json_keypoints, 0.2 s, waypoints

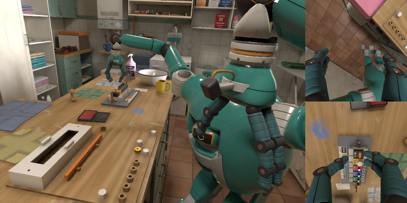R 278 -642 160, 3 -2 -100, 84 -54 4, 37, tips 0 -28 146, 12 26 147, -12 26 146. L 369 296 292, 0 0 -100, 0 -100 0, 126, tips 0 75 145, 12 -74 147, -12 -74 147. Base. Camera 626 487 485, -44 -82 -36, -89 46 5
{"right": {"points": [273.6, -639.1, 279.8, 253.8, -626.2, 158.8, 301.6, -657.2, 161.1], "thumb": [0.0, -27.7, 145.5], "index": [11.5, 26.3, 146.7], "middle": [-11.5, 26.4, 146.4]}, "left": {"points": [369.0, 295.8, 412.1, 369.5, 222.6, 292.2, 369.1, 368.7, 292.0], "thumb": [0.0, 75.1, 145.4], "index": [11.5, -74.1, 146.5], "middle": [-11.5, -74.1, 146.5]}, "base": [0.0, 0.0, 0.000]}

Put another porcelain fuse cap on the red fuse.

{"right": {"points": [299.0, -579.5, 281.9, 276.5, -568.1, 161.1, 327.7, -593.5, 162.8], "thumb": [0.0, -27.7, 145.6], "index": [11.5, 26.1, 146.7], "middle": [-11.5, 26.4, 146.1]}, "left": {"points": [369.2, 295.7, 411.9, 369.7, 222.4, 292.1, 369.3, 368.5, 291.8]}, "base": [-0.1, 0.0, 0.000]}
